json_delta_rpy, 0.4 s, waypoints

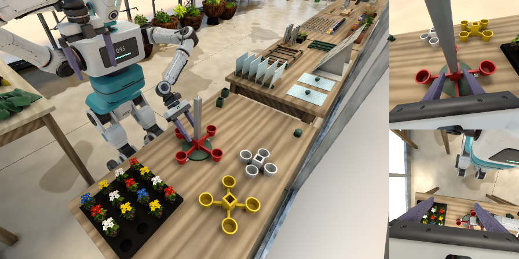R 311 -206 405, 0 0 -100, 0 100 0, 128. L 607 1 83, 71 0 -71, 0 -100 0, 58. Base. Camera 1027 -501 749, -46 56 -69, 77 64 0

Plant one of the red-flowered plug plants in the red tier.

{"right": {"position": {"x": -0.1, "y": 0.1, "z": 0.1}}, "left": {"position": {"x": -70.8, "y": 119.4, "z": 39.5}, "rotation": {"roll": 0.2, "pitch": 9.3, "yaw": -24.7}}}
